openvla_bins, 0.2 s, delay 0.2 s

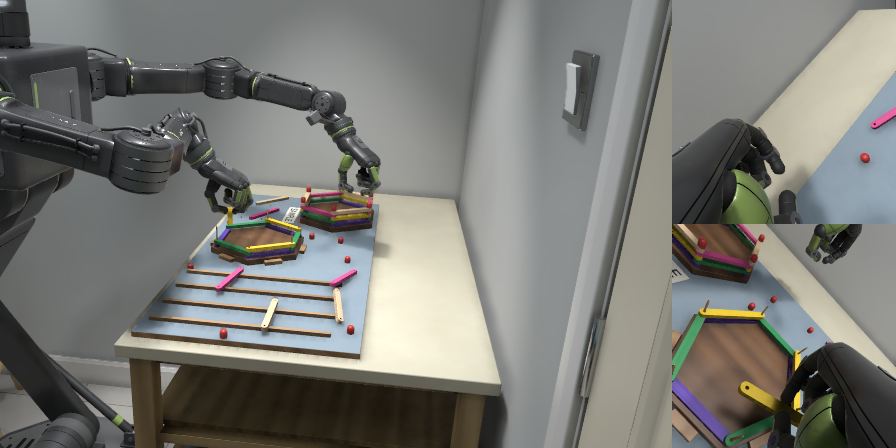R -231 -18 1364, -5 94 33, 99 0 15, 1, tips 17 35 106, 18 57 108, 6 45 62, -10 43 56, -22 42 51. L 48 -65 1436, -11 97 24, -88 -20 43, 8, tips 17 -30 107, 18 -64 108, 6 -44 74, -10 -40 66, -21 -39 60. Base. Camera 557, 5 -94 -34

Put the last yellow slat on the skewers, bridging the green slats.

122 125 145 127 142 131 1 128 128 128 128 128 128 128 128 128 128 128 128 128 128 128 128 128 128 128 128 128 22 128 128 128 128 128 128 128 128 128 128 128 128 128 128 128 128 128 128
